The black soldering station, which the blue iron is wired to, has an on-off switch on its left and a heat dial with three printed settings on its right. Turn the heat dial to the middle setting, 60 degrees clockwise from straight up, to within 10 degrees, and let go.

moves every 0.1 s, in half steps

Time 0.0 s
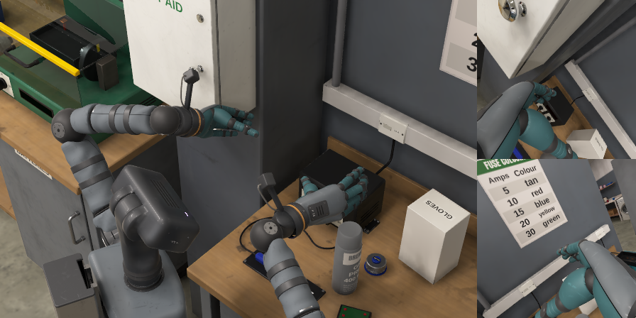C543 R537784543522529593595471486096t515488623i521606624m504606625r487607622l472604602e522804443 L495785585594534496511461409096t515512623i521394624m504394625r487393622l472396602e394783583

R499500497 L499500497
hold
Ri501500500r500489501l500498501 L497498498
R497498498i502500500m501500500r500458494l502476507 L497498498
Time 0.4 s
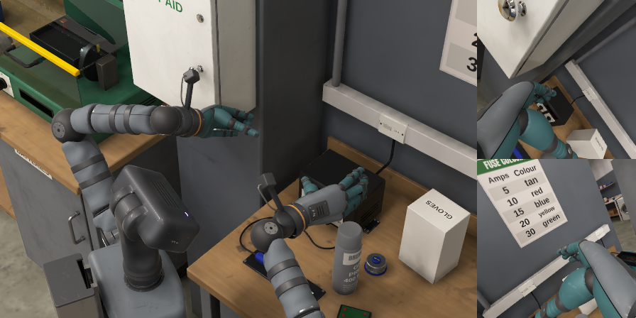C543 R537785543522529593595471486096t515488623i521606624m504606625r487605622l472604602e522804443 L495785585594535496511461409096t515512623i521394624m504394625r487393622l472396602e394783583

R497498498m502500500r502436467l506446496
Ri502500500m502500500r503447447l507438468
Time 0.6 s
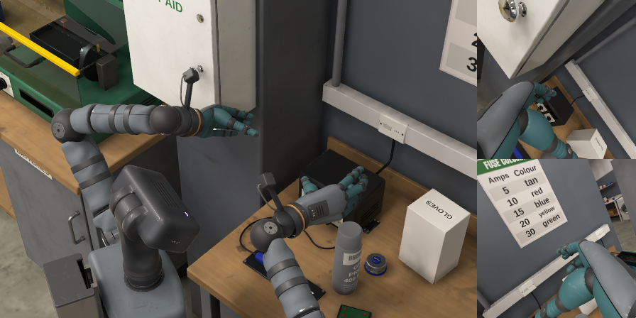C543 R537784543523529593595471486096t515488623i523605624m505606625r488565615l474580609e522804443 L495785585594535496511461409096t515512623i521394624m504394625r487393622l472396602e394783583

Rr502475452l504460454
Rl502486464
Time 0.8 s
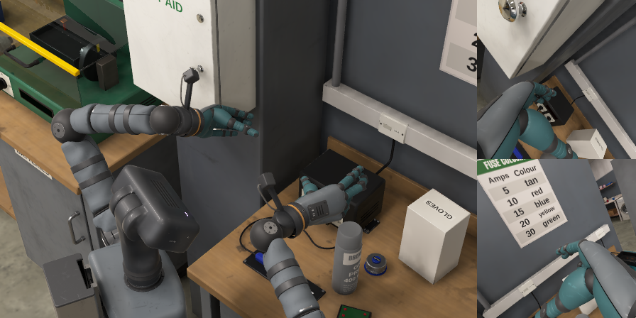C543 R537784543523529593595471486096t515488623i524605624m506606625r490540575l478539578e522804443 L495785585594534496511461409096t515512623i521394624m504394625r487393622l472396602e394783583

Rr500500493
Ri500498501r500500497l501501493
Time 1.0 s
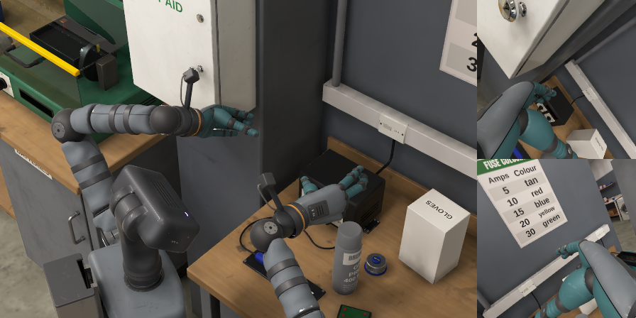C543 R537784543523529593595471486096t515488623i524605624m506606625r490540568l478538564e522804443 L495785585594534496511461409096t515512623i521394624m504394625r487393622l472396602e394783583

R497506505t500506501i500491501m500494500
R494516517501502503500t500511501i500486501m500488500
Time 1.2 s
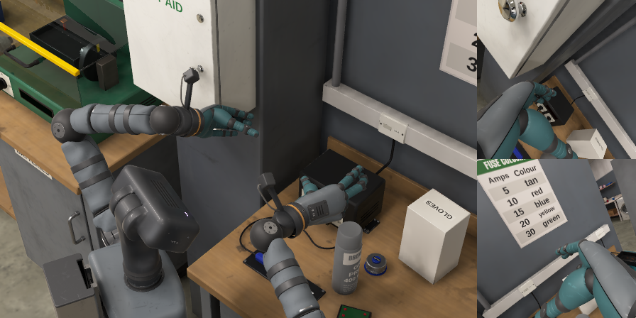C543 R537785543523529593595471486096t515489623i524603625m506605625r490540566l479539560e523804444 L495785585594535496511461409096t515512623i521394624m504394625r487393622l472396602e394783583

R490532534500504504500t500511501i500488500m500488500l500500499
R487546551499506506500t500512500i500490499m500488500
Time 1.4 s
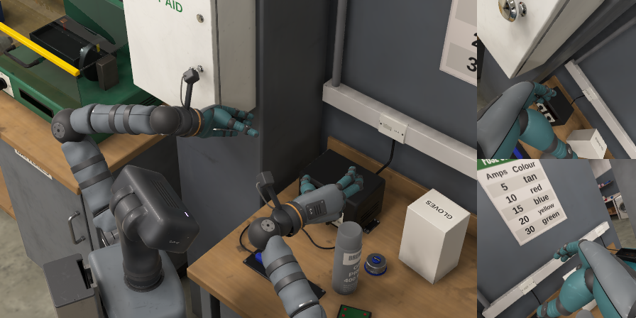C543 R536788547523530593595473485082t515497624i524592626m506596625r490540566l479539560e523804448 L495785585594535496511461409096t515512623i521394624m504394625r487393622l472396602e394783583

R486560564497510508500t500513500i500489500m500488500
R484570570498510511500t500513500i500488500m500488500
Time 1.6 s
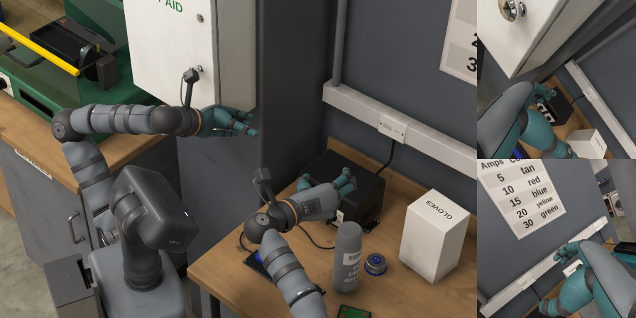C543 R535795554526532591595476482069t515504624i524587625m506590625r490540566l478539559e524804457 L495785585594535496511461409096t515512623i521394624m504394625r487393622l472396602e394783583

R484576570498510511500t500513500i500487500m500488500
R485578569499510509500t500512500i500488500m500488500
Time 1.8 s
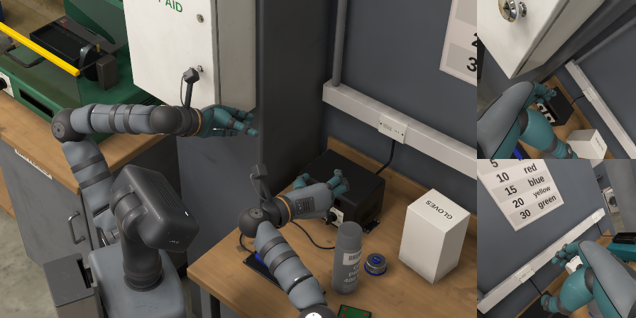C543 R533804562528533590595479478053t515512624i524579625m506582625r490540566l478539559e525806467 L495785585594535496511461409096t515512623i521394624m504394625r487393622l472396602e394783583

R486582567498510511500t500510500i500488500m500488500e487512581
R488584564498510511500t500509500i500495500m500488500e481508575
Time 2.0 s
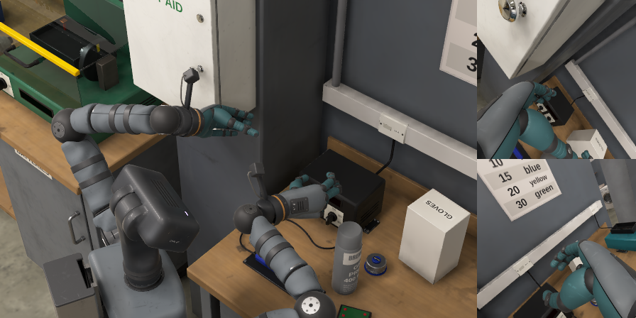C543 R532813571530535589595483475039t515519624i524571625m506574625r490540566l478539559e523808476 L495785585594535496511461409096t515512623i521394624m504394625r487393622l472396602e394783583

R490584557499510509500t500508500i500495500m500495500e480518570
R493590552498510511500t500503500i500498500m500496500e479532567
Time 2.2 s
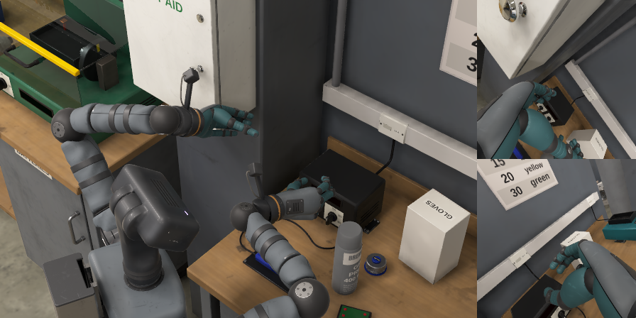C543 R531823577532537587595486471030t515523624i524569625m506568625r490540566l478539559e521809484 L495785585594534496511461409096t515512623i521394624m504394625r487393622l472396602e394783583

R499594547498510511500t500503500
R502596542498510511500t500502499i500498499m500496499
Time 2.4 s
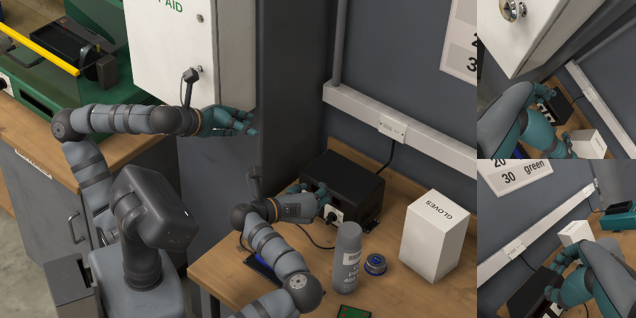C543 R531834583534539586594490467027t515525624i524567625m506568625r490540566l478539559e519814491 L495785585594534496511461409096t515512623i521394624m504394625r487393622l472396602e394783583

R505598534498510511500t501508498i499496499m500495498r500500498l501500498
R506602525496510510500t500501500i500501500m501500500r500500501l501500500e483578539
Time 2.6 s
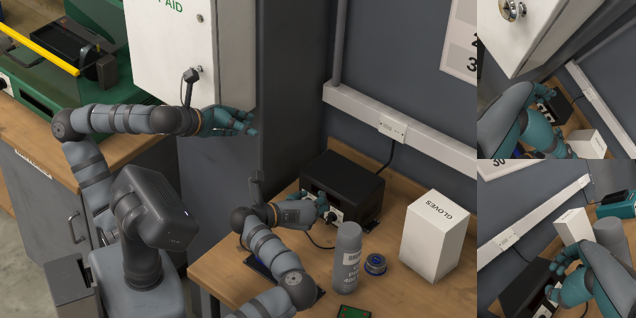C543 R532845588536541584593494463022t515528624i524565625m506565625r490540565l478539559e516820497 L495785585594535496511461409096t515512623i521394624m504394625r487393622l472396602e394783583

R509598515496508510500i500502501m500502501r500500501e485576528
R512588507499508509500m500503501l500500501e487564513
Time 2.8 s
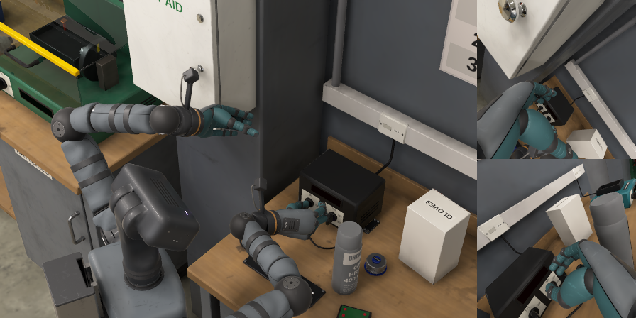C543 R533856590537543582592496460023t515528624i523566625m506566625r490540566l479539559e515829500 L495785585594534496511461409096t515512623i521394624m504394625r487393622l472396602e394783583

R512568500500506507500e489552510
R508548495499504506500
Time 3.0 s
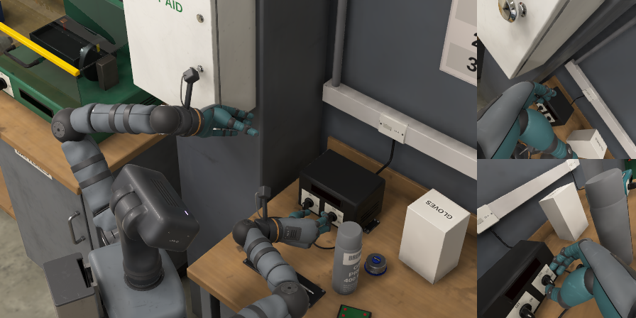C543 R535865590538544581591499458025t515527624i524567626m506567625r490540566l479539560e514835501 L495785585594535496511461409096t515512623i521394624m504394625r487393622l472396602e394783583

R504528493
hold
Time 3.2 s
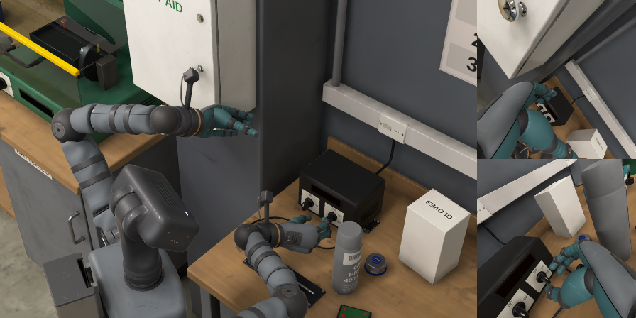C543 R535868590538545581590500457025t515527624i524567626m506567625r490540566l479539560e513837501 L495785585594535496511461409096t515512623i521394624m504394625r487393622l472396602e394783583

R499500497500502500500
hold
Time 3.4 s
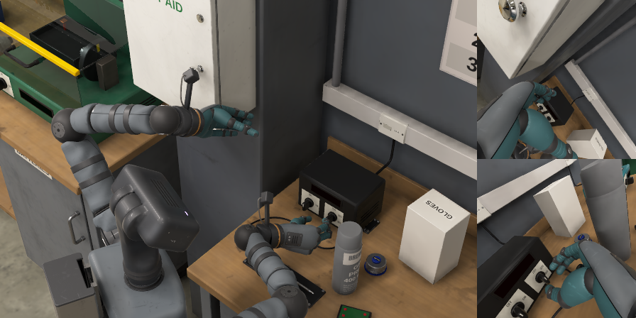C543 R535868590539545580590500457025t515527624i524567626m506567625r490540566l479539560e513837501 L495785585594535496511461409096t515512623i521394624m504394625r487393622l472396602e394783583

hold
R503502499
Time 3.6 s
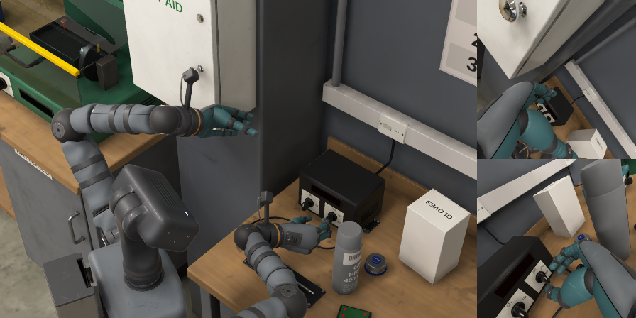C543 R535868590539545580590500457025t515527624i524567626m506567625r490540566l479539560e513837501 L495785585594534496511461409096t515512623i521394624m504394625r487393622l472396602e394783583

R508506505
R515514514
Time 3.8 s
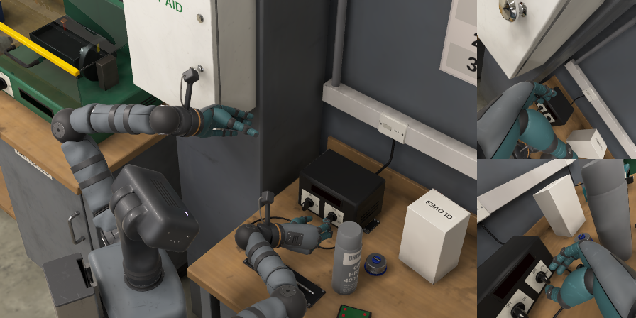C543 R536869591539545580590500457025t515527624i524567626m506567625r490540566l479539560e513838501 L495785585594534496511461409096t515512623i521394624m504394625r487393622l472396602e394783583

R521520520
R523522524
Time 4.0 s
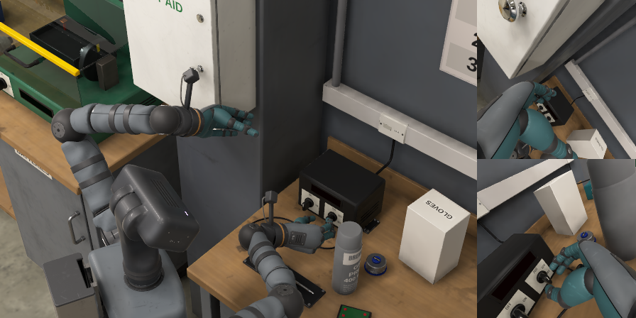C543 R539872593539545580590500457025t515527624i524567626m506567625r490540566l479539560e511839503 L495785585594534496511461409096t515512623i521394624m504394625r487393622l472396602e394783583

R525524525
R521522520
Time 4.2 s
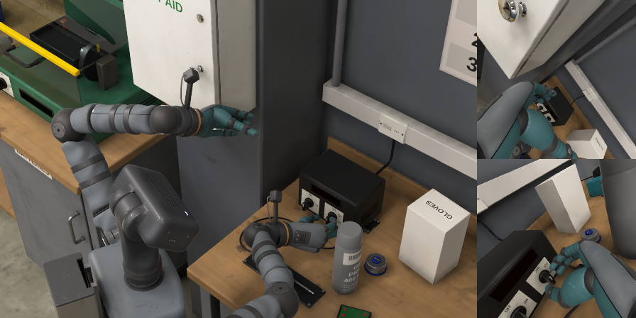C543 R542875597539545580590500457025t515527624i524567626m506567625r490540566l479539560e508841505 L495785585594535496511461409096t515512623i521394624m504394625r487393622l472396602e394783583

R513514513500502500500
R507506504
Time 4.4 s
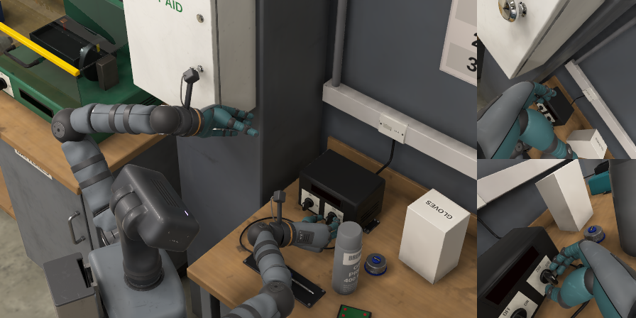C543 R543876599539545580590500456025t515527624i524567626m506567625r490540566l479539560e506842507 L495785585594535496511461409096t515512623i521394624m504394625r487393622l472396602e394783583

R503502499
hold
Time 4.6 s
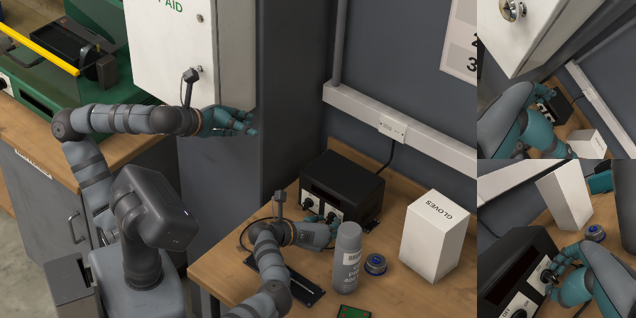C543 R544877599539546580590500456025t515527624i524567626m506567625r490540566l479539560e506842508 L495785585594535496511461409096t515512623i521394624m504394625r487393622l472396602e394783582

hold
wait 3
R498496496
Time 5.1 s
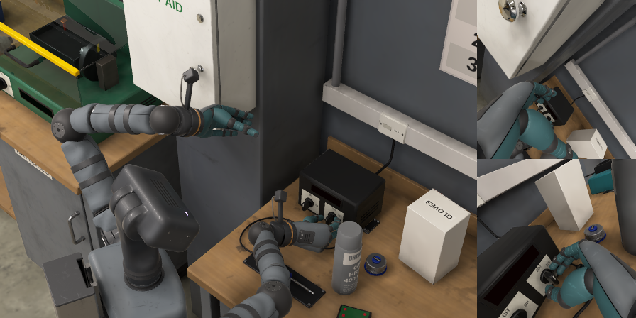C543 R544877599539546580590500456025t515527624i524567626m506567625r490540566l479539560e506842508 L495785585594535496511461409096t515512623i521394624m504394625r487393622l472396602e394783582

R496496495
hold
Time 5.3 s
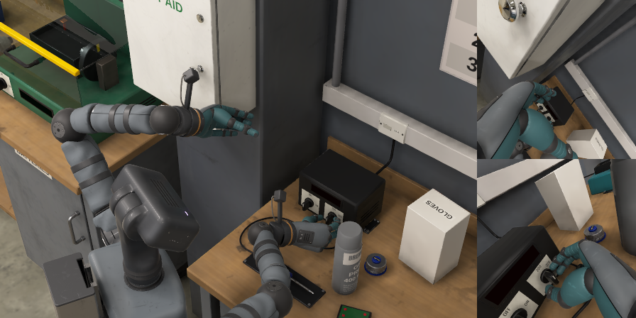C543 R543877599539546580590500456025t515527624i524567626m506567625r490540566l479539560e506842507 L495785585594534496511461409096t515512623i521394624m504394625r487393622l472396602e394783583

hold
Rt500501500i500498500
R501498498t500505500i500494500m500495500
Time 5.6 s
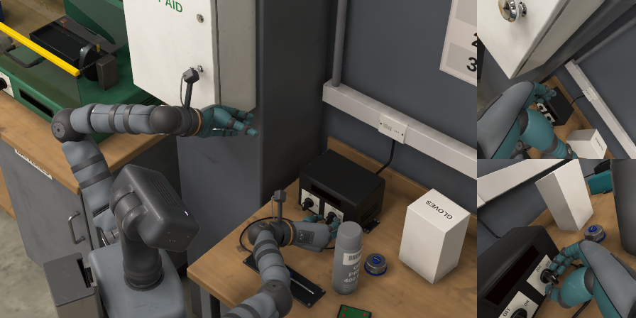C543 R544877599539545580590500456024t515527624i524566626m506567625r490540566l479539560e506842507 L495785585594534496511461409096t515512623i521394624m504394625r487393622l472396602e394783583

hold
R501500498505502503500t500505500i500494500m500495500
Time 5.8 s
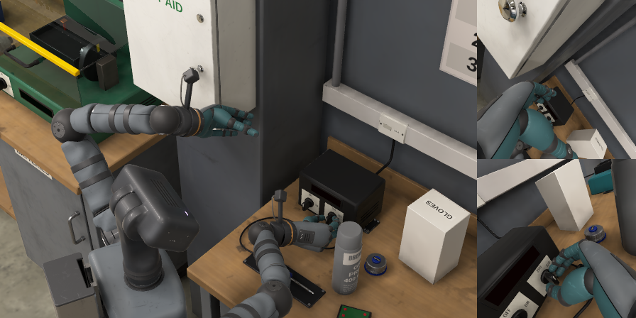C543 R544877599539545580590500456016t515531624i524562626m506563625r490540566l479539560e506842508 L495785585594534496511461409096t515512623i521394624m504394625r487393622l472396602e394783583

R499500497509504508500t500504500i500494500m500495500
R499500497514506511500t500504500i500499500m500495500
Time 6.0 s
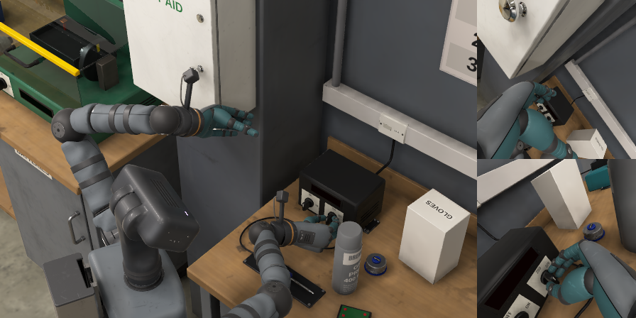C543 R544877599540543581588506454013t515533624i524561626m506560625r490540566l479539560e506842507 L495785585594534496511461409096t515512623i521394624m504394625r487393622l472396602e394783583

R499500497518508516500t500504500m500495500
R498500499522510521500t500499500m500495500
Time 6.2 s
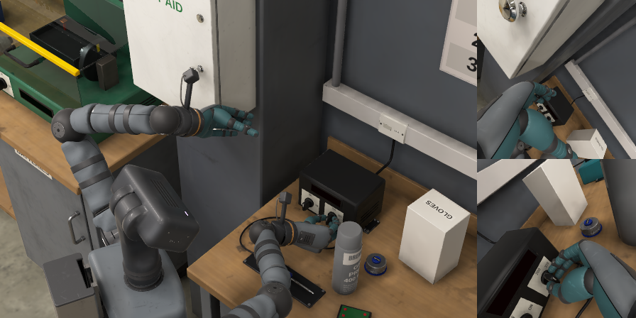C543 R544877599540540583586515452011t515534625i524561626m506558626r490540566l479539560e506843507 L495785585594534496511461409096t515512623i521394624m504394625r487393622l472396602e394783583

R499502497524510522500t500501499i500497499m500499499
R499502497524512522500t502512496i499492498m500494497r500500498l500500499
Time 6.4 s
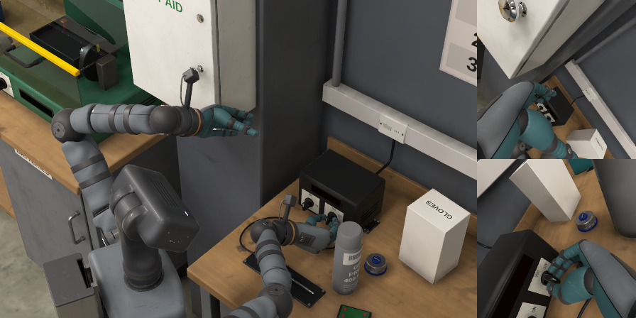C543 R544877599540535585582527450011t514533624i524559625m506558625r490540566l479539560e506843507 L495785585594535496511461409096t515512623i521394624m504394625r487393622l472396602e394783583

R498500499525512525500t503523492i498487496m499490495r500500497l501500497
R499500497525512525500t504529488i497486495m499487493
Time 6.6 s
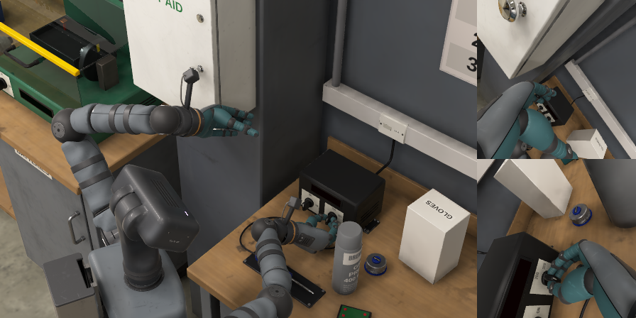C543 R544877599541531586576540449006t514536624i523556625m506558625r490540564l479539558e506844507 L495785585594534496511461409096t515512623i521394624m504394625r487393622l472396602e394783583

R499500497523512524500i498489495m499486493r500500497
R499500497522512525500t504526489i498488495m499486493r500500497l501500498e501494503
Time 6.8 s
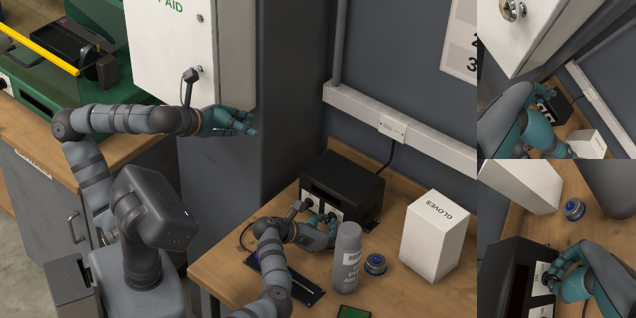C543 R544877599542528586570551449005t515537624i523556625m506558625r490540563l479539557e506845506 L495785585594534496511461409096t515512623i521394624m504394625r487393622l472396602e394783583

R499500497521512527500l501500498
R499500497519512526500r500500497l500500498e502492501
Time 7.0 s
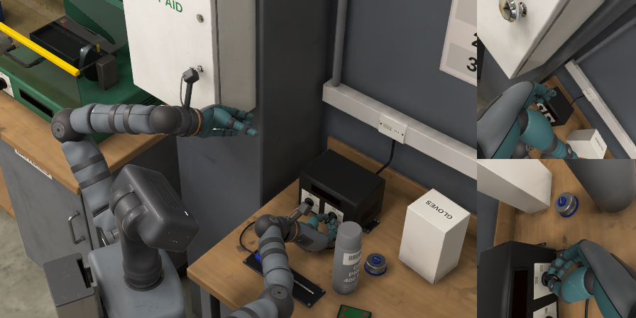C543 R544877599544525586561562451005t514537624i524556625m505558625r490540561l479539555e507844506 L495785585594534496511461409096t515512623i521394624m504394625r487393622l472396602e394783583

R499500497519512526500l500500498
R499500497521512527500e504490500
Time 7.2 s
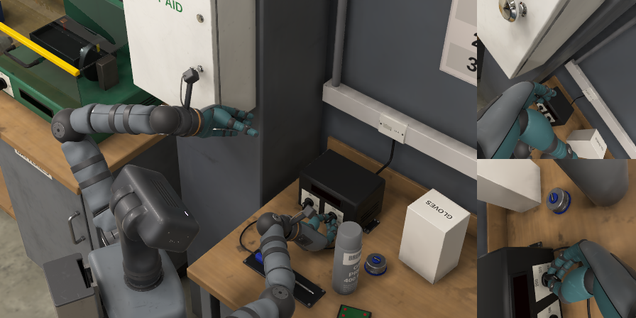C543 R544877599545523586552571453005t514537623i524556625m505558625r490540560l479539554e507843506 L495785585594534496511461409096t515512623i521394624m504394625r487393622l472396602e394783583

R499500497519512526500t504524490r500501497l500501498
R499500497516510524500e504490498
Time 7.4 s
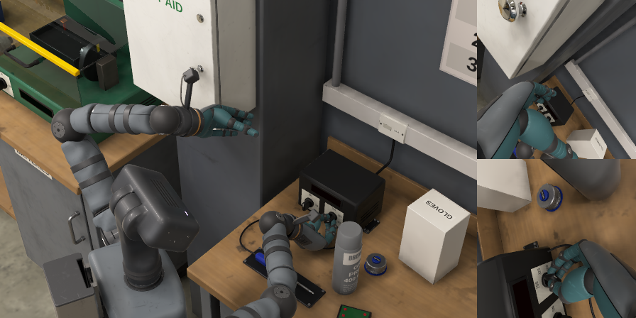C543 R544877599547522586543579456005t515537623i524556625m505558625r490540558l479540553e508842505 L495785585594535496511461409096t515512623i521394624m504394625r487393622l472396602e394783583

R499500497514508523500
R499500497510506518500i497487494m500485492r500501499l500501499
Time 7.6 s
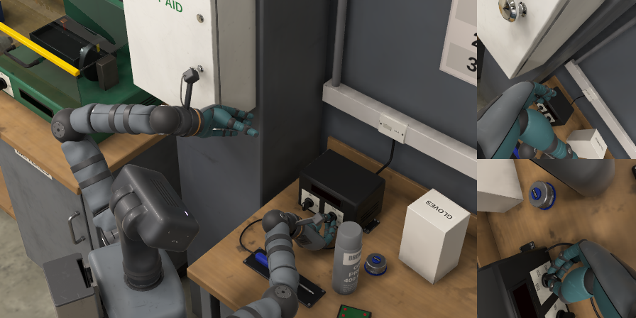C543 R544877599547522585535584459005t515538623i524556625m505558625r490541557l478540552e509841505 L495785585594535496511461409096t515512623i521394624m504394625r487393622l472396602e394783583

R499498497507504511500
R499498497503504507500
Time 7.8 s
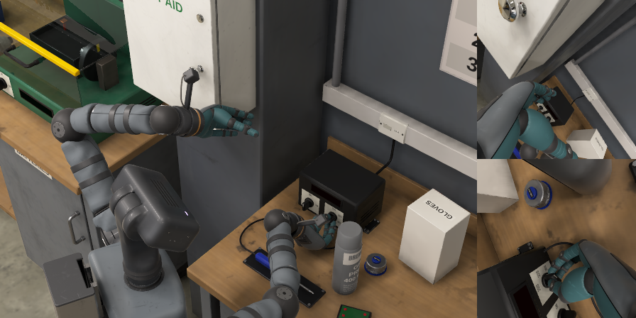C543 R544877599548522585531587461004t515538623i523557625m505558625r490541557l478541552e509841504 L495785585594535496511461409096t515512623i521394624m504394625r487393622l472396602e394783583

Rr500501499l500501499
hold
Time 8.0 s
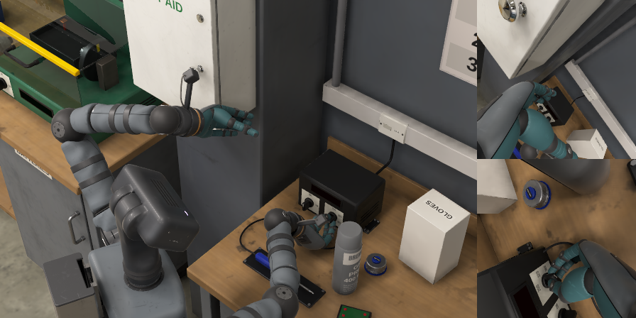C543 R544877599548522585530587460004t515538623i523557625m505558625r490542556l478542551e509841505 L495785585594534496511461409096t515512623i521394624m504394625r487393622l472396602e394783583

hold
Rt502517493i498489495m500488494r500501500
Rt501506498i499496498m500496498r499500500
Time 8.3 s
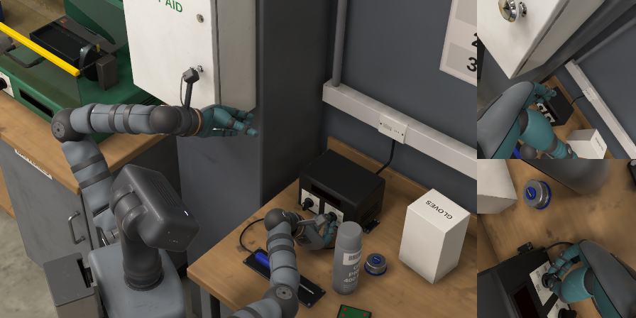C543 R544877599548522585530587460005t515538623i523557625m504558625r490542556l478542551e509841504 L495785585594534496511461409096t515512623i521394624m504394625r487393622l472396602e394783583

Rt500499500i500501500m500501500r500499500
Rt500499500i500501500m500501500r500499500
Rt500498500i500502500m500502500
Rt500498500i500502500m500502500
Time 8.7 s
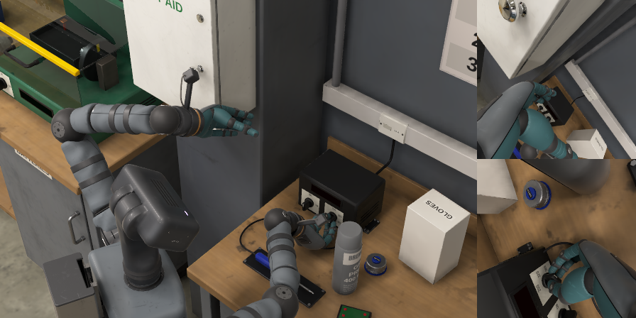C543 R545877599548522585530587460009t514535623i523560625m505561626r490541556l478542551e509841505 L495785585594534496511461409096t515512623i521394624m504394625r487393622l472396602e394783583

Rt500494500i500506500m500506500r500500502l500499501
Rt501491501i500507500m501506500r500499504l501498503
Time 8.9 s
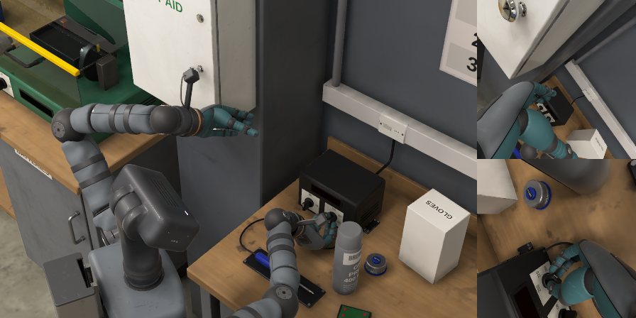C543 R545877599548522585530587460015t514533623i523563625m505564626r490541557l478541551e509841505 L495785585594535496511461409096t515512623i521394624m504394625r487393622l472396602e394783583

Rr499501505l501498506
Ri501503500r500499506l500499504
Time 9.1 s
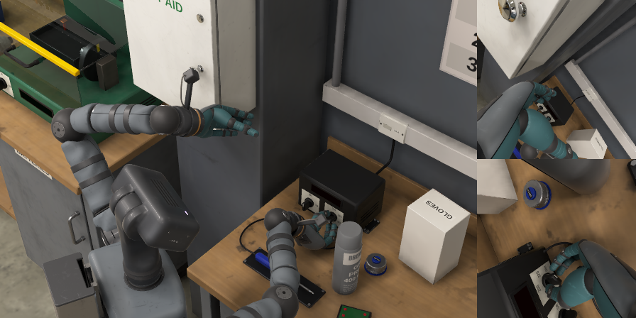C543 R545877599548522585530587460024t515527624i523566625m505566625r490541561l479540555e509841505 L495785585594535496511461409096t515512623i521394624m504394625r487393622l472396602e394783583

Rm501502500l500499502
Rr500498503l500500502
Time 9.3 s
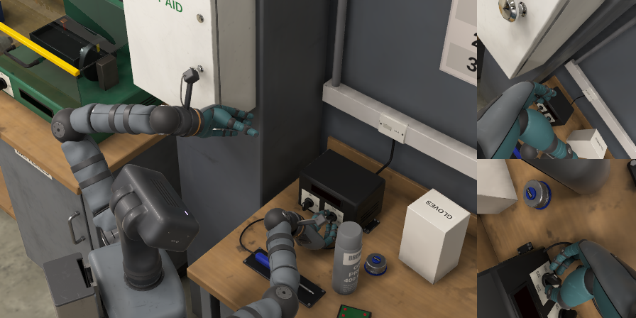C543 R545877599548522585530587460025t515526624i524567625m506567625r490540563l478539556e509841505 L495785585594534496511461409096t515512623i521394624m504394625r487393622l472396602e394783583

R498498496r500500502
R490496486m501501500r500500502
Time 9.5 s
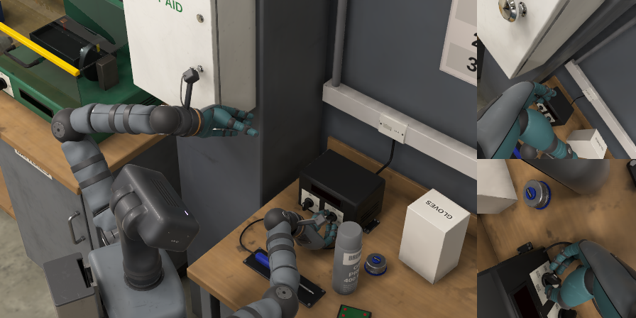C543 R544877598548522585530587460026t515526624i524567625m506568625r490540565l478540557e509841505 L495785585594534496511461409096t515512623i521394624m504394625r487393622l472396602e394783583

R479492473l500500502e520494479
R466478460
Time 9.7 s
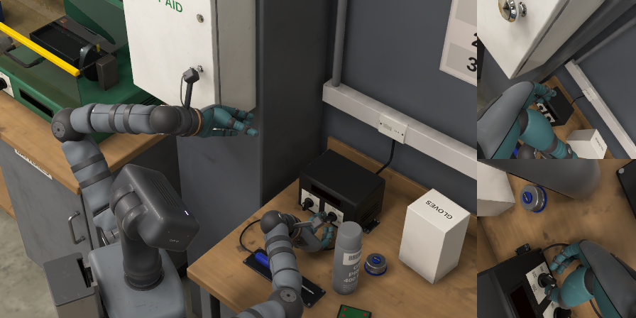C543 R541876595548522585530587460026t515526624i524567625m507568625r490540566l478540558e511841502 L495785585594535496511461409096t515512623i521394624m504394625r487393622l472396602e394783583

R457462452m500499500
R455450455l501499501
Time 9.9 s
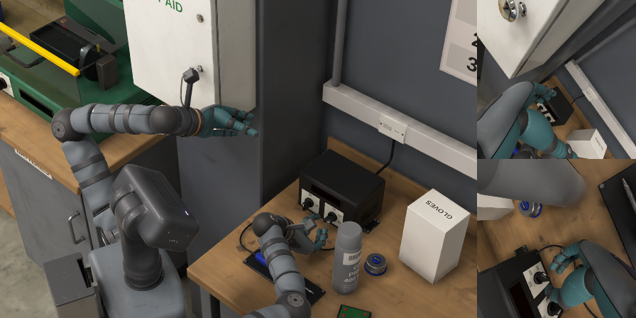C543 R536871590548522585530587460026t515526624i524567625m507568625r490540566l478540559e515839498 L495785585594534496511461409096t515512623i521394624m504394625r487393622l472396602e394783583

R458444462e520456479
R469454471e513454491
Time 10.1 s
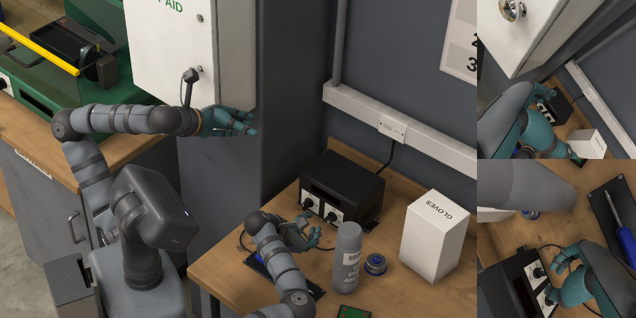C543 R532865586548522585530587460026t515526624i524567625m507567625r490540566l479539560e517835496 L495785585594534496511461409096t515512623i521394624m504394625r487393622l472396602e394783583

R481468481
R489482491
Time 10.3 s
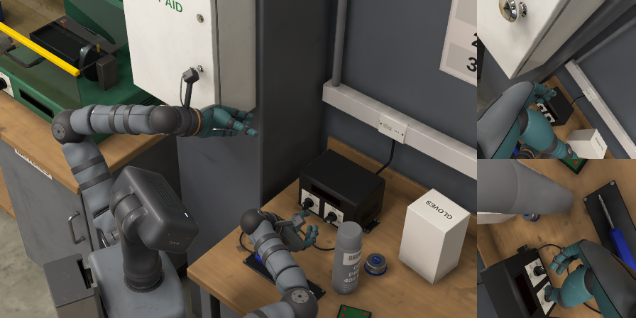C543 R530862585548522585530587460026t515526624i524567625m507567625r490540566l479539560e518832495 L495785585594534496511461409096t515512623i521394624m504394625r487393622l472396602e394783582

hold
R499498497
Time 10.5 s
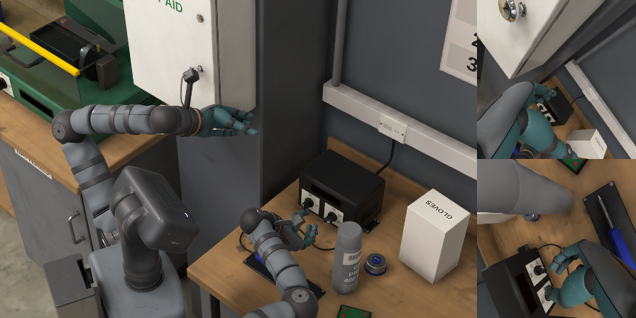C543 R530862585548522585530587460026t515526624i524567625m507567625r490540566l479539560e518831495 L495785585594535496511461409096t515512623i521394624m504394625r487393622l472396602e394783582

hold
hold
